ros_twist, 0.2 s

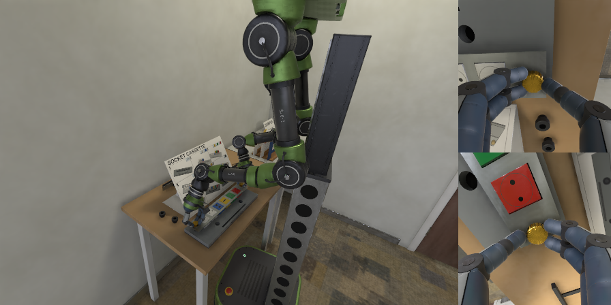R 216 -100 869, 4 0 -100, 86 -50 4, 21, tips 0 -19 145, 12 19 146, -12 19 146. L 294 269 867, -2 -4 -100, 33 94 -5, 15, tips 0 16 144, 12 -16 146, -12 -15 146. Base. Camera -80 851 1568, 34 -82 -46, -91 -41 6

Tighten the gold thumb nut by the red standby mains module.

right_twist: {linear: {x: 0.002, y: 0.000, z: 0.002}, angular: {x: -0.02, y: 0.00, z: 0.04}}
right_gripper: {position: 0.019}
right_thumb: {thumb_x: 0.000, thumb_y: 0.000, thumb_z: 0.000}
right_index: {index_x: 0.000, index_y: 0.007, index_z: 0.001}
right_middle: {middle_x: 0.000, middle_y: 0.007, middle_z: -0.002}
left_twist: {linear: {x: 0.000, y: 0.000, z: 0.000}, angular: {x: 0.02, y: -0.02, z: -0.03}}
left_gripper: {position: 0.000}
left_thumb: {thumb_x: 0.000, thumb_y: 0.051, thumb_z: 0.019}
left_index: {index_x: 0.000, index_y: -0.043, index_z: 0.017}
left_middle: {middle_x: 0.000, middle_y: -0.043, middle_z: 0.017}
cmd_vel: {linear: {x: 0.000, y: 0.000}, angular: {z: 0.00}}
